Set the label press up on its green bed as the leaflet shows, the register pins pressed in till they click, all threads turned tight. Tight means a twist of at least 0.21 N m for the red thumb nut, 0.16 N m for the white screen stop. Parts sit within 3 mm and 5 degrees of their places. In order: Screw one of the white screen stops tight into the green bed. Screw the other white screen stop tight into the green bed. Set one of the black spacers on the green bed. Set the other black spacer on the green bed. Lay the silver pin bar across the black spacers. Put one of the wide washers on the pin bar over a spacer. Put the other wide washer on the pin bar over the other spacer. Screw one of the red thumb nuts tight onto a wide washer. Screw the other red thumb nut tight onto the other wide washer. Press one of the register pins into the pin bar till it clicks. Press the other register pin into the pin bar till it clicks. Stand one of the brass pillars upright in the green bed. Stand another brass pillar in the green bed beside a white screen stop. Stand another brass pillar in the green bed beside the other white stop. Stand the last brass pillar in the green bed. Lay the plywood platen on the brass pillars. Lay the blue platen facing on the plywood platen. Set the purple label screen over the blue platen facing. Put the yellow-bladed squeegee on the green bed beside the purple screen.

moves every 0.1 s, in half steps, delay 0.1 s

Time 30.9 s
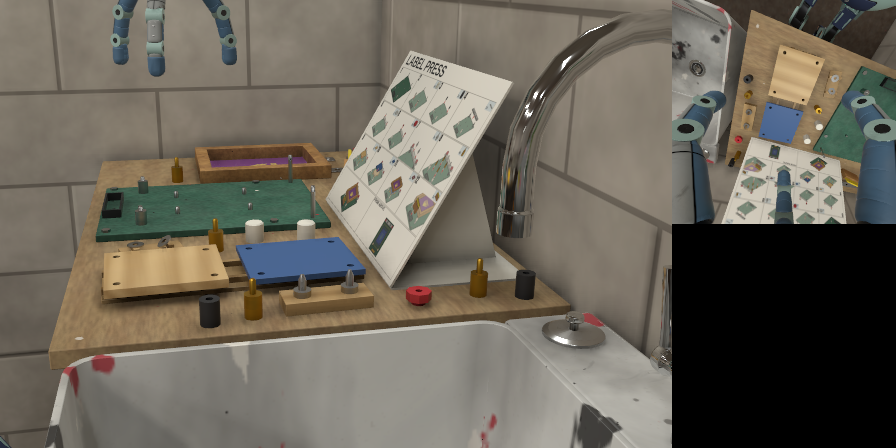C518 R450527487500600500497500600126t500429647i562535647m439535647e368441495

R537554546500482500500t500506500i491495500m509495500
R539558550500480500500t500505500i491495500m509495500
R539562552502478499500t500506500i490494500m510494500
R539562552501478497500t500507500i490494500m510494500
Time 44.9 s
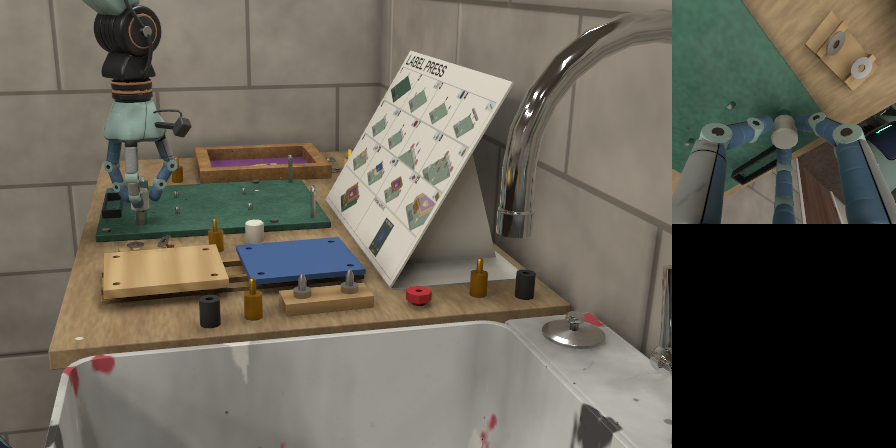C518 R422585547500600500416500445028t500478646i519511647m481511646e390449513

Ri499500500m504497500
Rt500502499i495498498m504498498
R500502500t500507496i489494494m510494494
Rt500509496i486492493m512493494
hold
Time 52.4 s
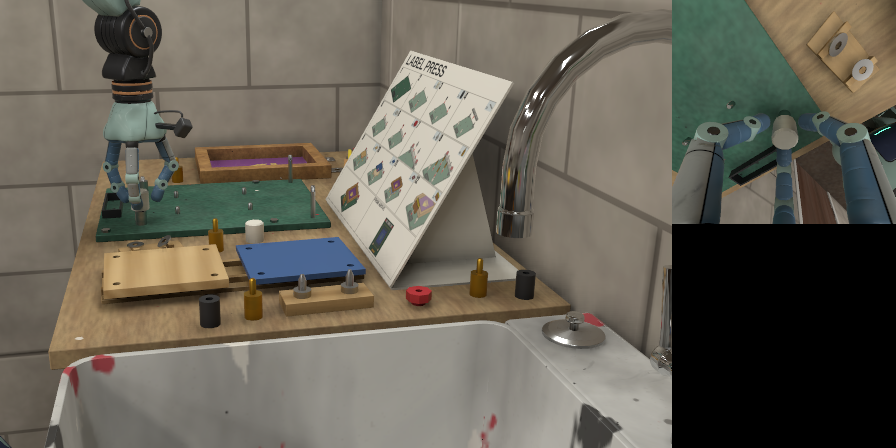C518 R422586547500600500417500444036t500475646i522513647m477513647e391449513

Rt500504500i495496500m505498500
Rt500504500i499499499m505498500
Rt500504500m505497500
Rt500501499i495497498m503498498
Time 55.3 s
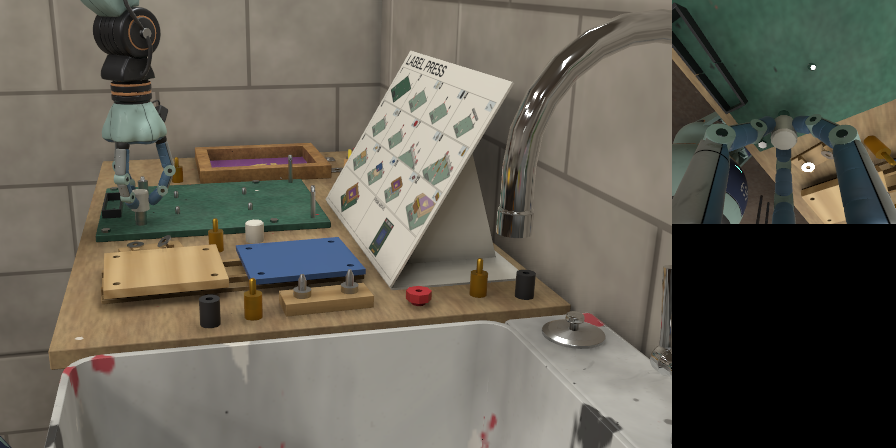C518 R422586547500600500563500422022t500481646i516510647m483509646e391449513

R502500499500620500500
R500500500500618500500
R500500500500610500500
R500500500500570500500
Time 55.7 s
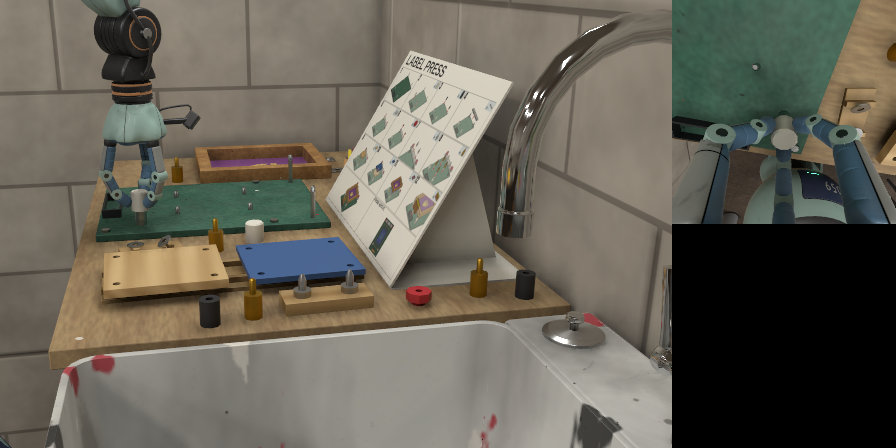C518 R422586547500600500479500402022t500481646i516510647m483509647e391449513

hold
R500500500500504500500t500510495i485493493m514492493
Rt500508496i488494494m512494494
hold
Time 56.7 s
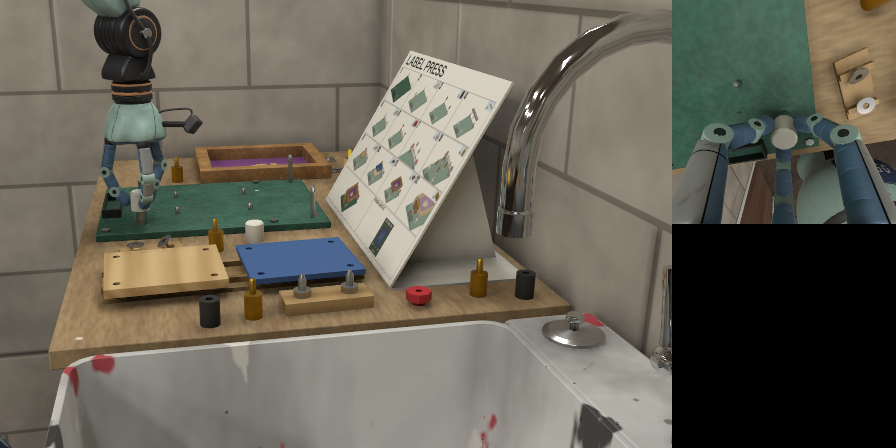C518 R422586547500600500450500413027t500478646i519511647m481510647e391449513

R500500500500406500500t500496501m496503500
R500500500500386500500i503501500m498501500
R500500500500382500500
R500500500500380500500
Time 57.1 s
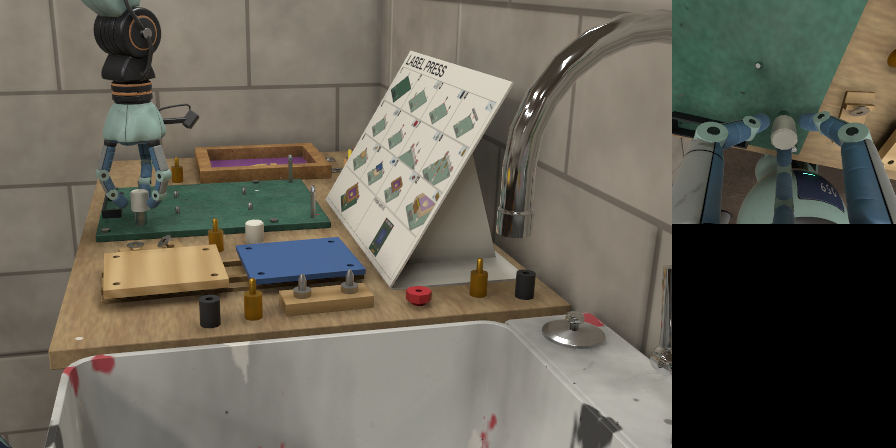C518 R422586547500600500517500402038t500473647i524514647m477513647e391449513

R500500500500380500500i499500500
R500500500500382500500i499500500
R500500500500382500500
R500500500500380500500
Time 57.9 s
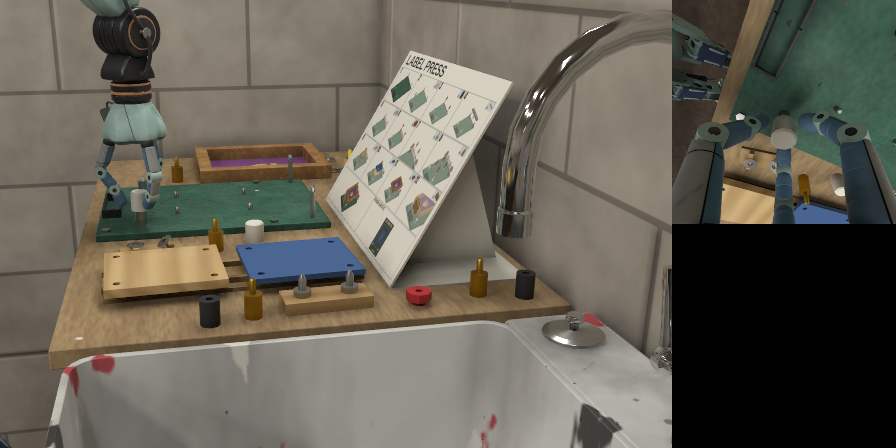C518 R422586547500600500596500529037t500473647i523514647m477513647e391449513

R500500500500380500500
R500500500500382500500
R500500500500384500500
R500500500500382500500
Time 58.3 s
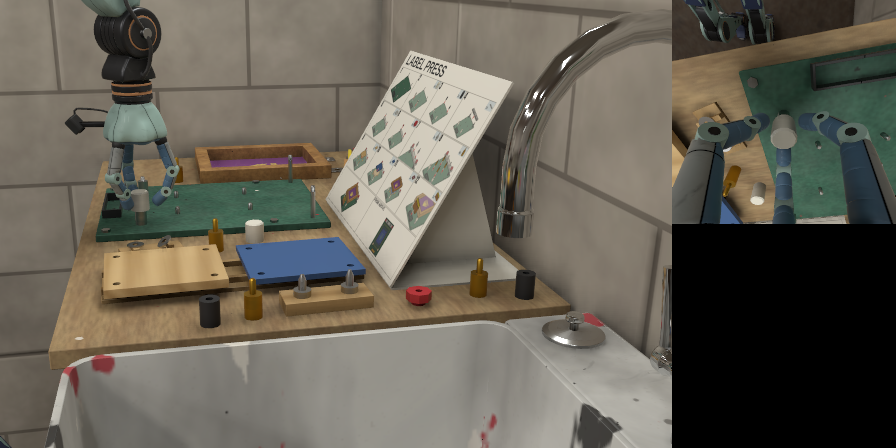C518 R422586547500600500526500597037t500473647i523514647m477513647e391449513

R500500500500382500500
R500500500499380498500
R500500500499380498500
R500500500500382500500
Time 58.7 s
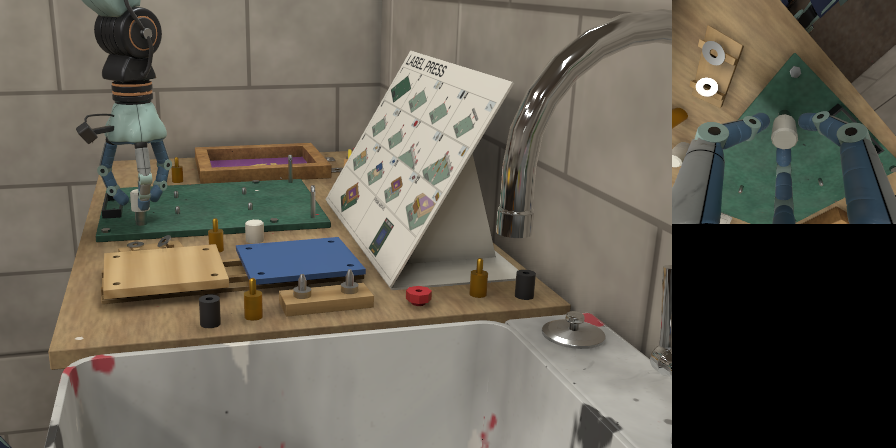C518 R422586547500600500450500586037t500473647i523514647m477513647e391449513

R500500500500382500500
R500500500500382500500
R500500500500380500500
R500500500500382500500
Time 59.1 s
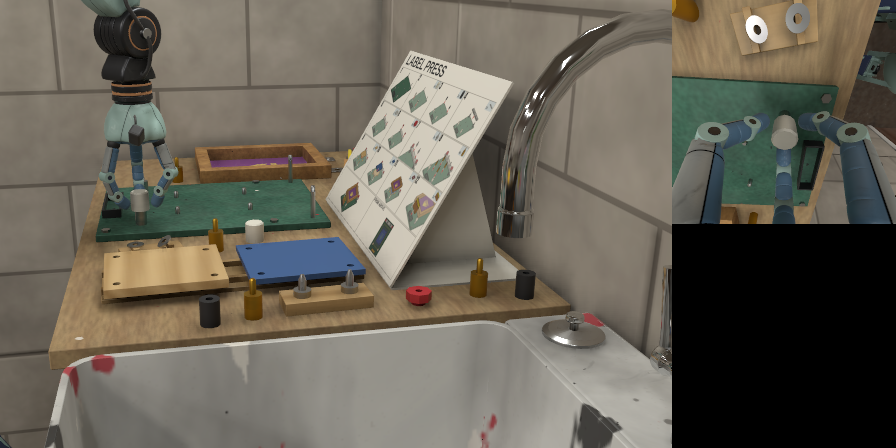C518 R422586547500600500401500515037t500473647i523514647m477513647e391449513

R500500500500390500500
R500500500499432498500
R500500500499474498500
R500500500500496500500
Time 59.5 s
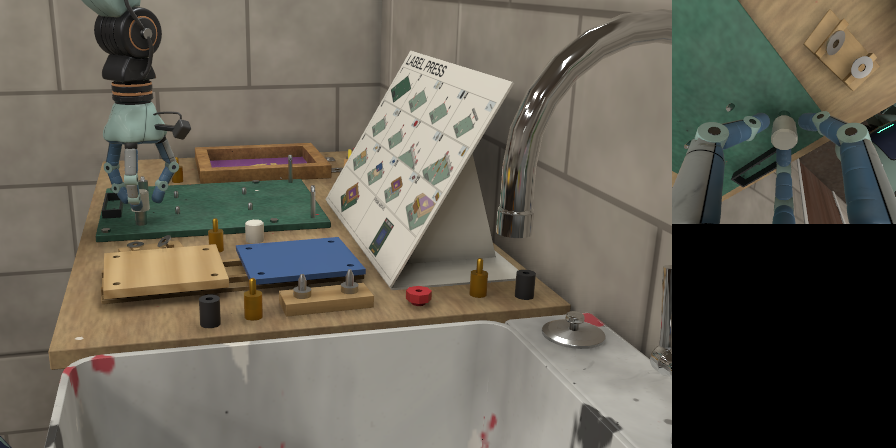C518 R422586547500600500418500443037t500473647i523514647m477513647e391449513

hold
hold
Rt500506500i495497500m505498500
hold
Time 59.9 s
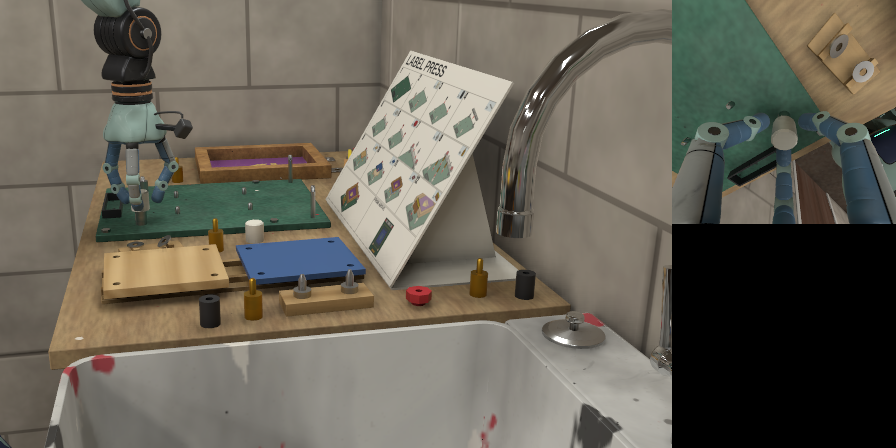C518 R422586547500600500418500443037t500473647i523513647m477513647e391449513

Rt500506500m505498500
Rt500506500i495497500m505497500
Rt500506500i495497500m504497500
Rt500502499i499499499m501499499
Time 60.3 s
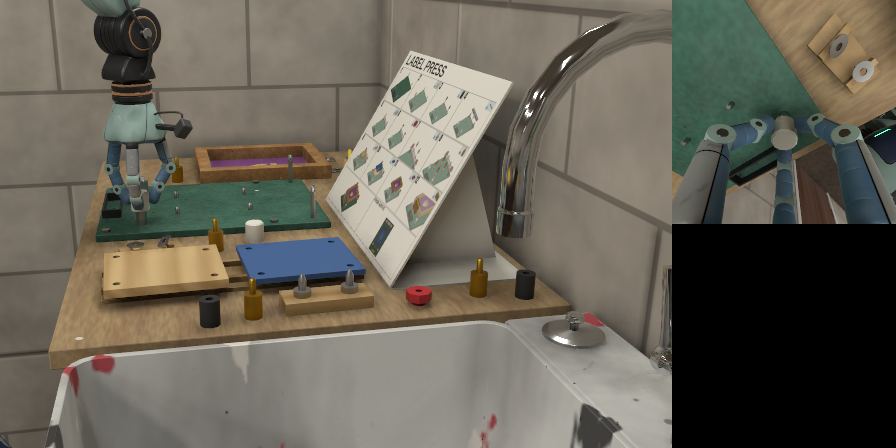C518 R422586547500600500418500443024t500481648i518510648m482511648e391449513

Rt500506497i493495496m508495496
Rt500512494i486492492m514491492
R500500500500508500500t500516492i481489489m519489489
R500500500500550500500i482490490m518489490
R500500500500594500500t500514493
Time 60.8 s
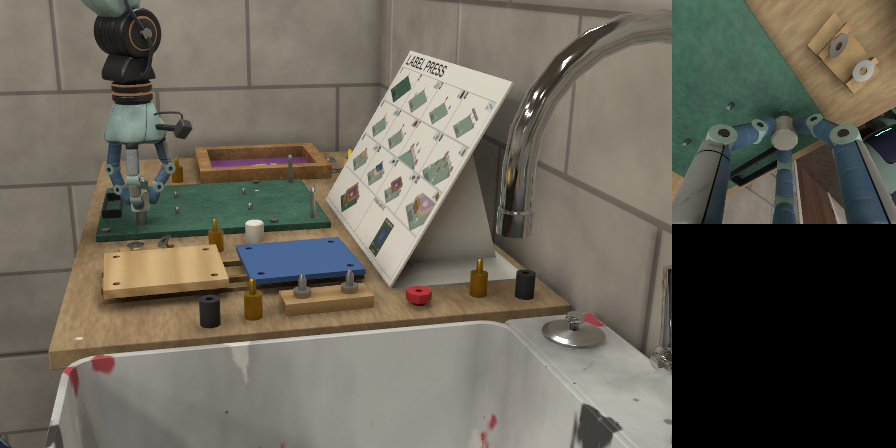C518 R422586547500600500414500449022t500482647i517509646m483511646e391449513

R500498500500614500500
R498498501500618500500
R498500501500620500500
R501498502500618500500
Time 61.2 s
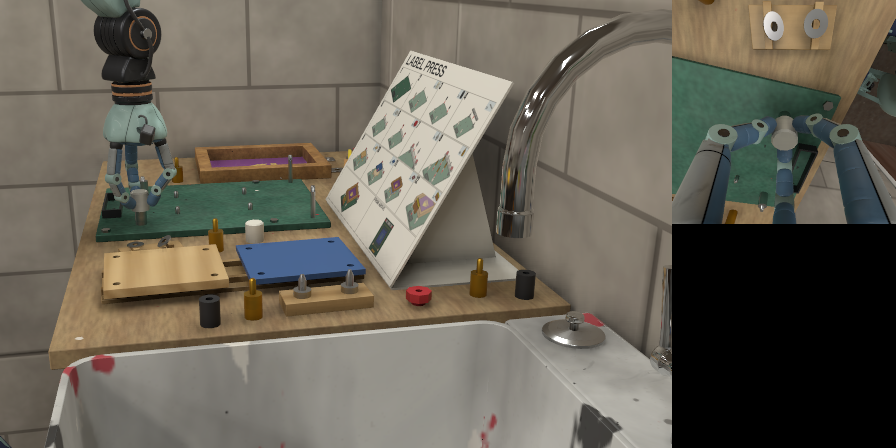C518 R422586547500600500405500531022t500482647i517509646m484510646e391449513

R501498502500620500500
R501500502500618500500
R501498502500618500500
R501498502502618499500i481492490m516489491
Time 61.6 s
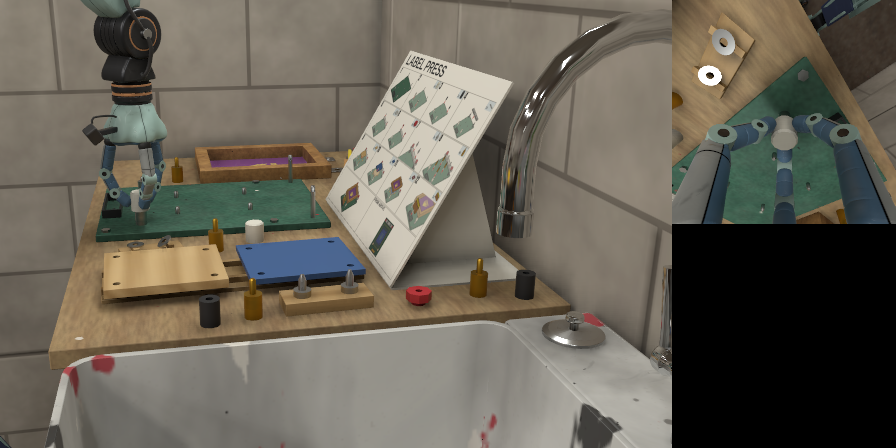C518 R422586546500600500465500594022t500482647i517509646m484510646e391450513

R501500502502620499500
R501498502500618500500
R503498501500618500500
R503500501500620500500
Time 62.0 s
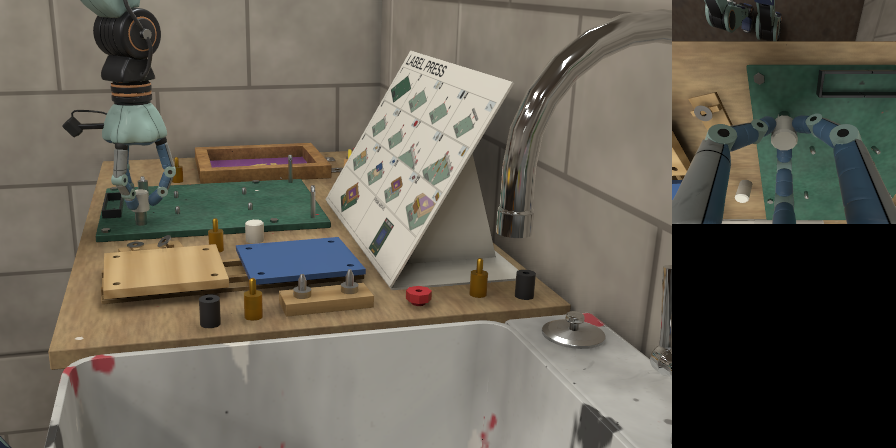C518 R422586547500600500552500586022t500482647i517509646m483510646e391450513

R503498501502620499500
R503498501502618499500
R503500501500618500500
R502500499500620500500
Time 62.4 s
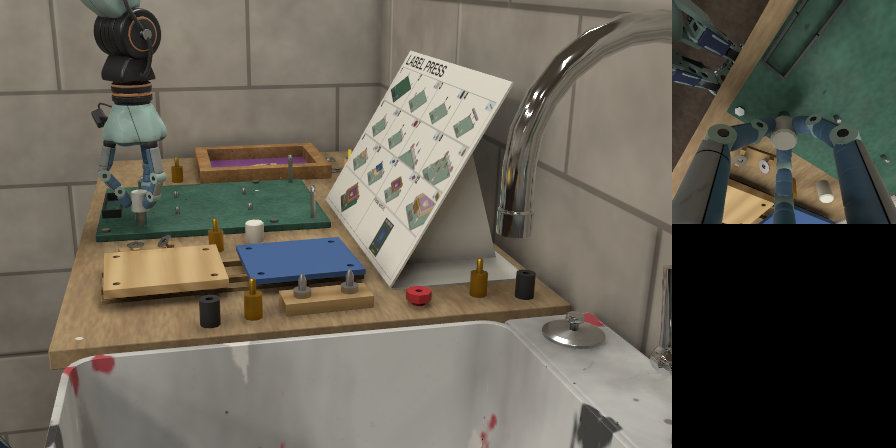C518 R422586547500600500599500513022t500481647i517509646m483510646e391450513

R502498499499618498500
R502498499499618498500
R502500499500620500500
R502500499500618500500
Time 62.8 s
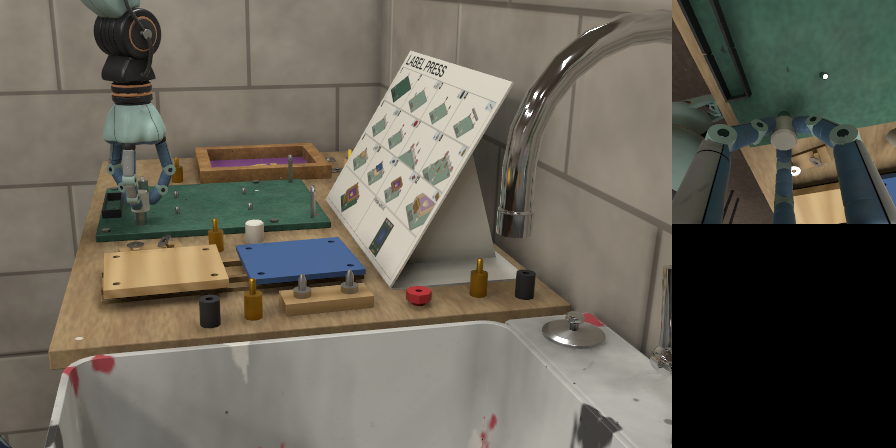C518 R422586547500600500579500439022t500481647i516509646m483510646e391450513

R500498500500618500500
R500498500499620498500
R500500500499620498500
R500500500500610500500
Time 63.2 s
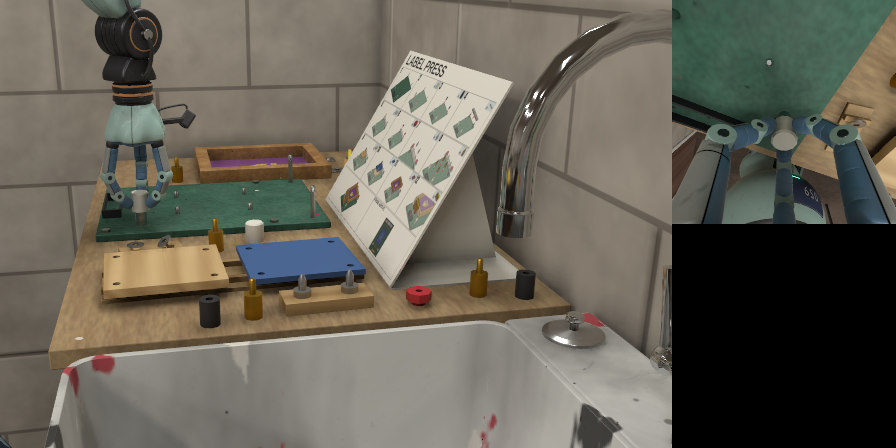C518 R422586547500600500490500401022t500482646i516510646m483510646e391450513

R500498500500568500500
R500498500500526500500
hold
hold
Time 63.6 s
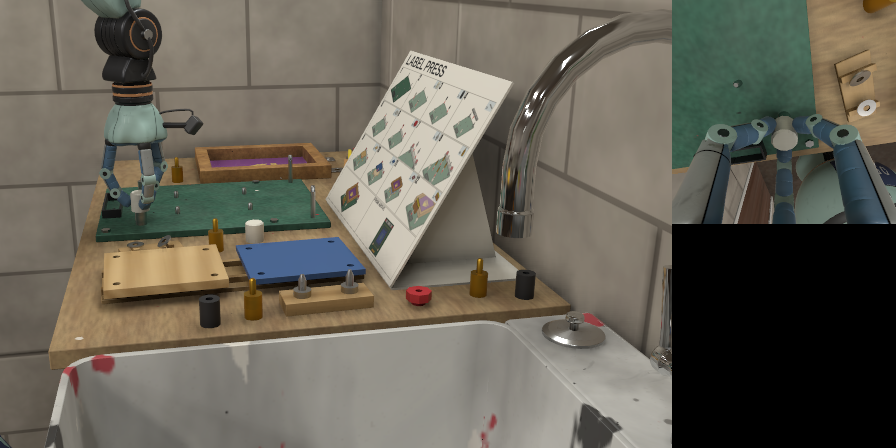C518 R422586547500600500450500414022t500482646i516510646m483510646e391450513

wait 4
Rt500507497i491496496m509494496
R500498500500502500500t500499500i499500500m501500500
Rt500498500i502501500m498501500
R500498500500492500500t500496500i503502500m497502500
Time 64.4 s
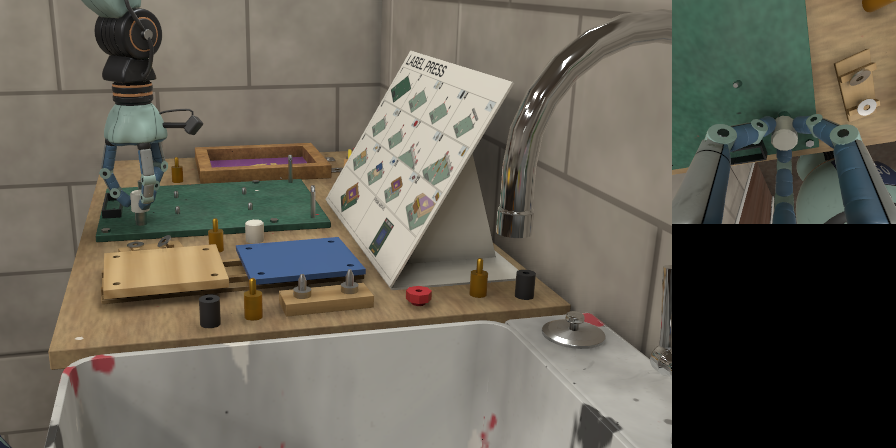C518 R422586547500600500449500414024t500480647i517510647m482511647e391450513

R500498500500452500500t500493499i505503499m495503499
R500500500500412500500t500494500i505503500m495503500
R500500500500394500500m497501500
R498500501500392500500i502501500
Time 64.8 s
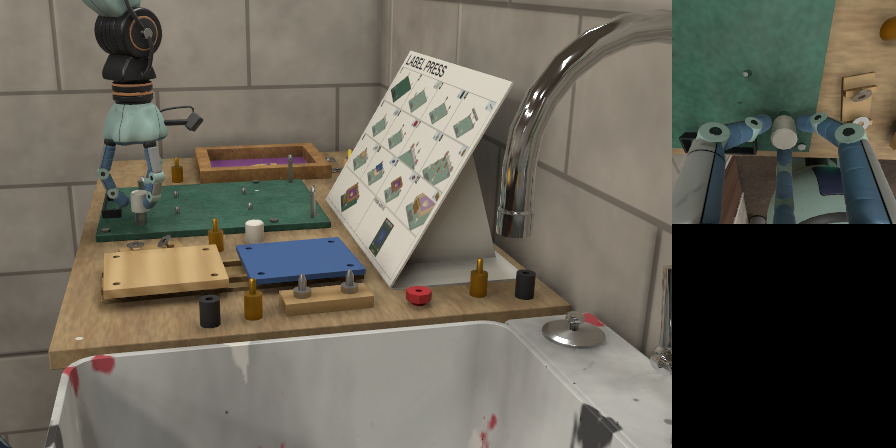C518 R422586547500600500492500400036t500474646i522513646m477514647e391449513

R500500500500390500500
R500500500500390500500
R500500500500390500500
R500500500500392500500
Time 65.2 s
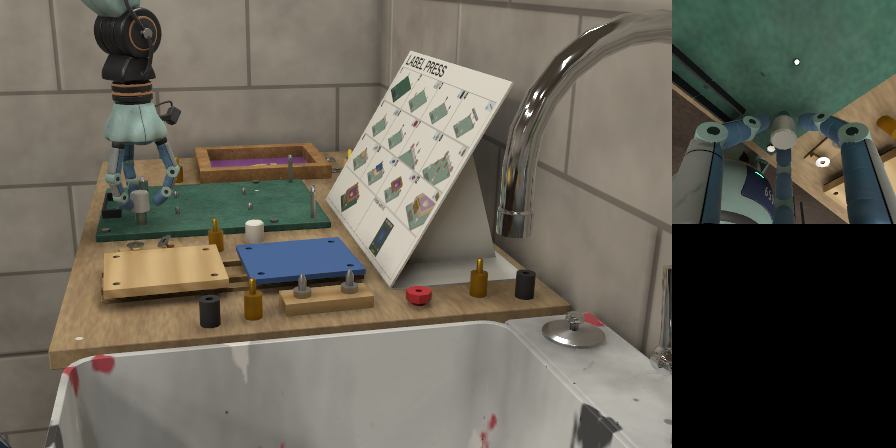C518 R422586547500600500568500427037t500473647i523514646m477513647e391449513

R500500500500392500500
R500500500500390500500
R500500500500392500500
R500500500500390500500
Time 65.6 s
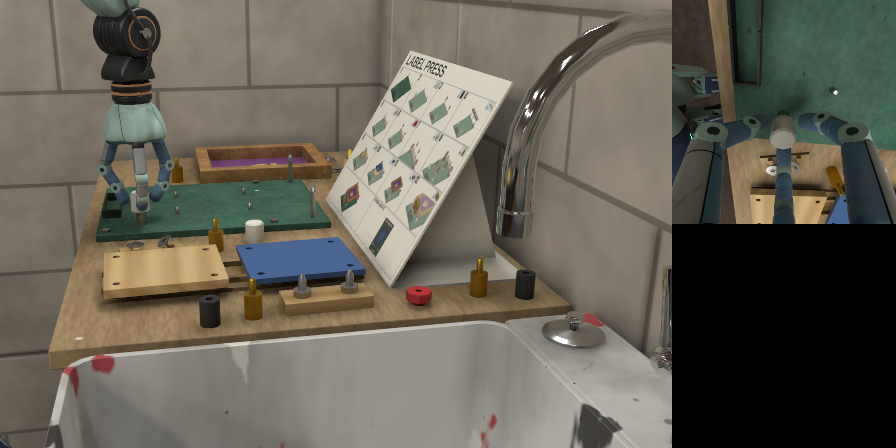C518 R422586547500600500600500500037t500473647i523514646m477513647e391449513

R500500500498390501500
R500500500498392501500
R500500500500392500500
R500500500500400500500
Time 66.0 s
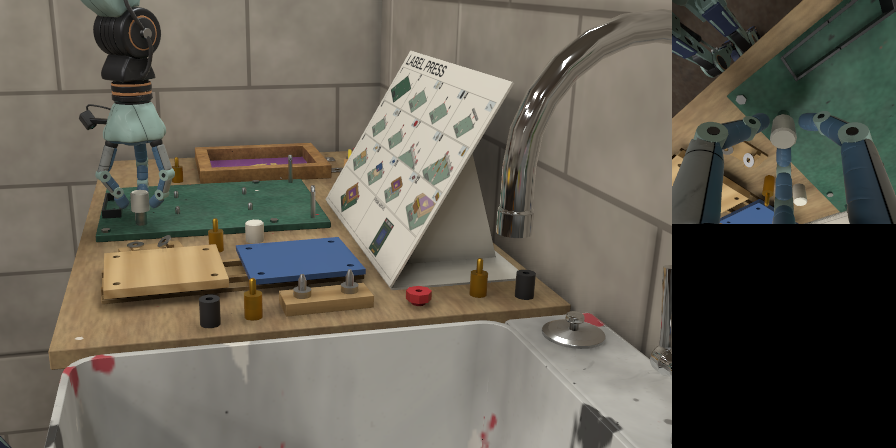C518 R422586547500600500568500574037t500473647i523514646m477513647e391449513

R500500500500436500500
hold
hold
R500500500500500500500
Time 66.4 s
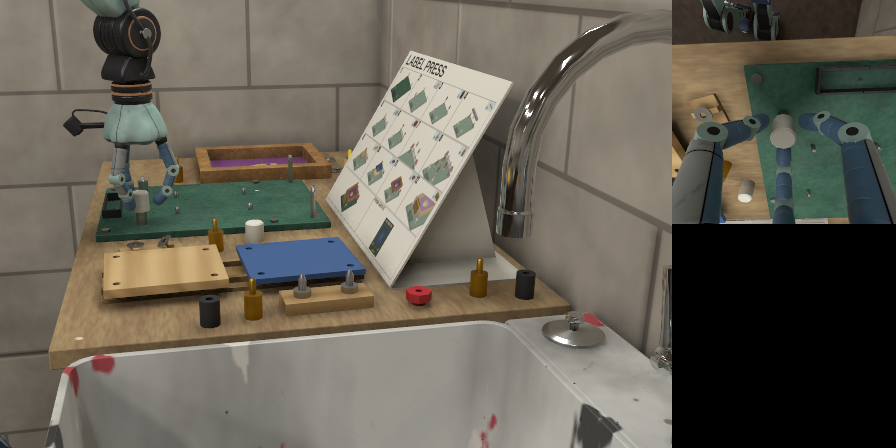C518 R422586547500600500535500594037t500473647i523514646m477513647e391449513

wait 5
R500502500
hold
hold
hold
Rt500505500i497498500m505498500
hold
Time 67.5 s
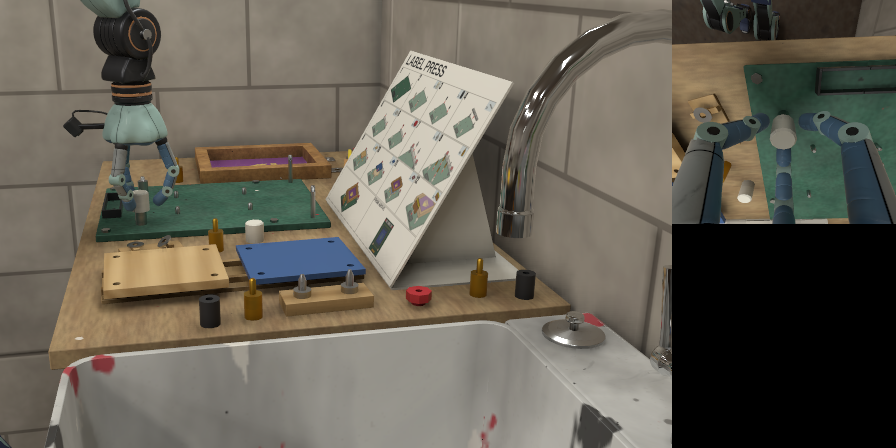C518 R422586547500600500535500594037t500473647i523514646m477513647e391449513

Rt500505500i497498500m505497500
Rt500505500i496498500m505497500
Rt500505500m504497500
Rt500500499i496498501m505497500
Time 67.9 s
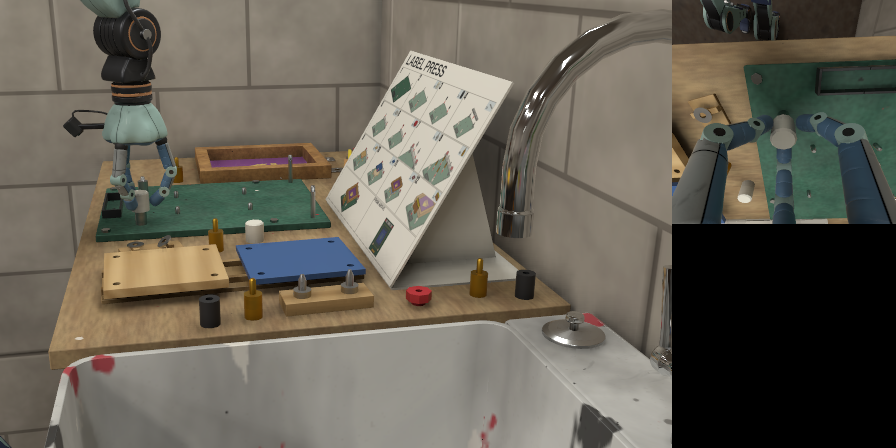C518 R422586547500600500535500594028t500478647i520512646m482511647e391449513

R500500500t500499499i496498500m500500499
Rt500503499i500499500m502498499
Rt500509497i494496496m509495495
Rt500513496i489493494m514492493
R500500500500524500500i488493494m515491493
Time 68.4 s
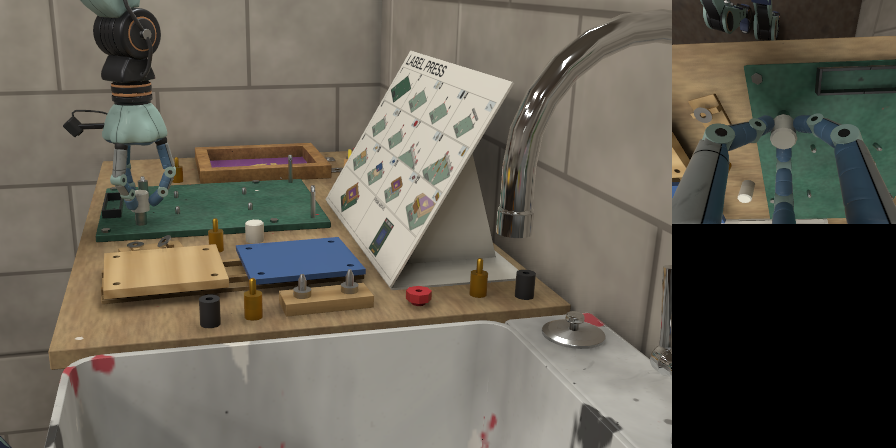C518 R422586547500600500535500594023t500480647i517510646m484510647e391449513

R500500500500566500500m514491493
R500500500500594500500m513491493
R501500502500602500500t500512495i487493494m513491493
R501500502500606500500t500513494i485492492m515490491
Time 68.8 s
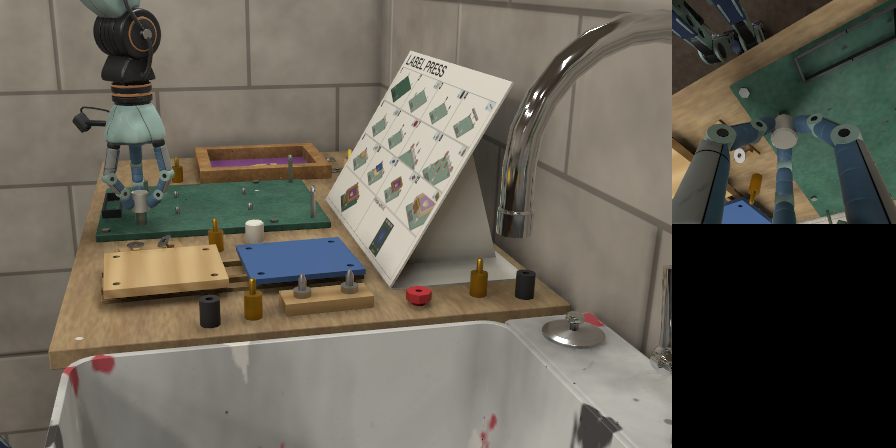C518 R422586547500600500583500556023t500481647i517510646m484510647e391450513

R501500502500606500500t500515493i484491491m517489490
R501500502502606499500i483491491m518488490
R501500502502604499500
R501500502500604500500
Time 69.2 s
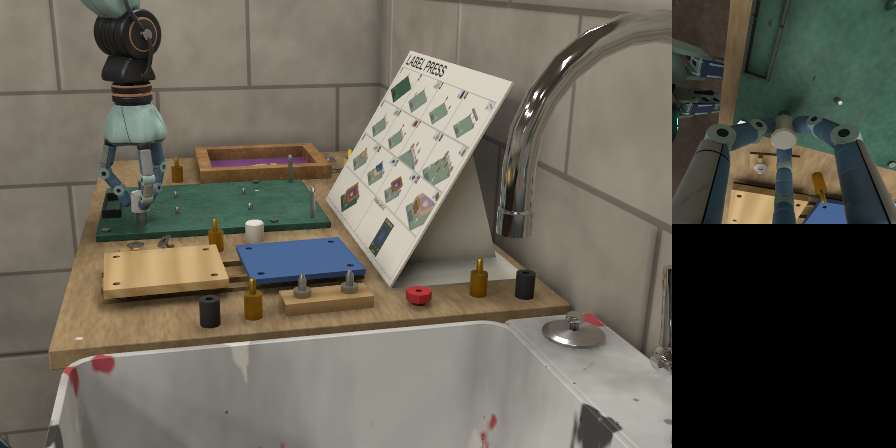C518 R422586547500600500598500480022t500481647i517510646m484509647e391450513

R501500502500606500500
R501500502502604499500
R501500502502606499500
R503500501500608500500i481495491m515484490
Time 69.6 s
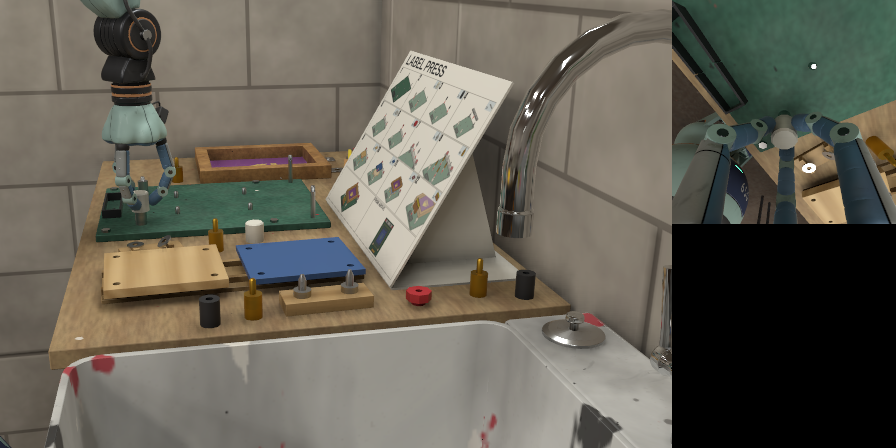C518 R422586546500600500555501417022t500481646i519506646m488513646e391450513

R503500501499606498500i479498490m512481490
R503498501499580498500i479501491m510478490
R500498500500540500500t500515493i479504492m508475490
Ri480506492m507472489
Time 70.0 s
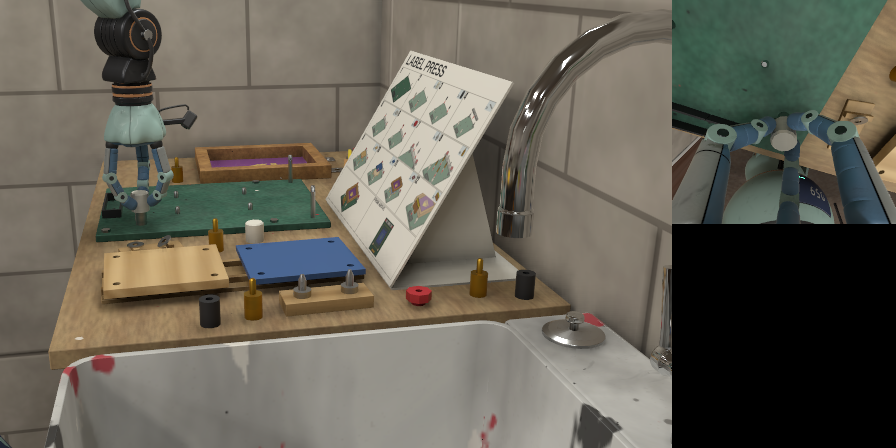C518 R422586547500600500502500400021t500481646i518502645m490517646e391450513

hold
Rt501515493i480508493
Rt500508497i490503497m508489495
Rt500500499i500499500m501500500
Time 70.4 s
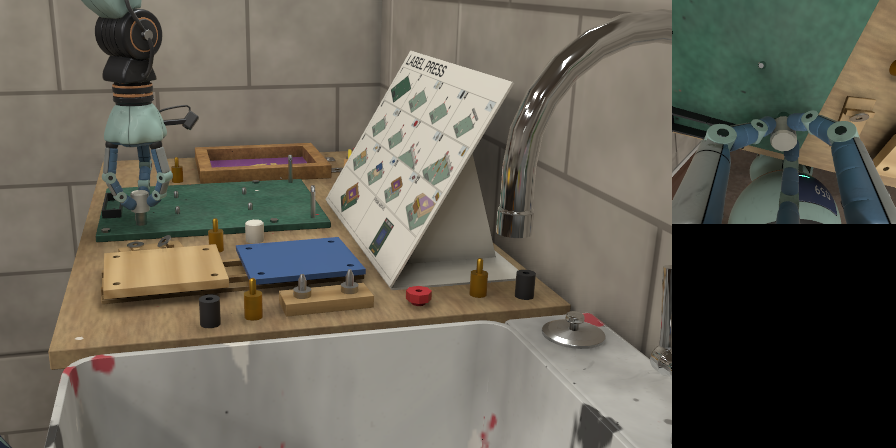C518 R422586547500600500501500400021t500482646i517503645m489517646e391450513

R498496501t500498500i502501500m498501500
Rt500496500i503502500m496501500
R500484500t500491500i507508500m488503500
R499466498t500491500i508510501m486500500
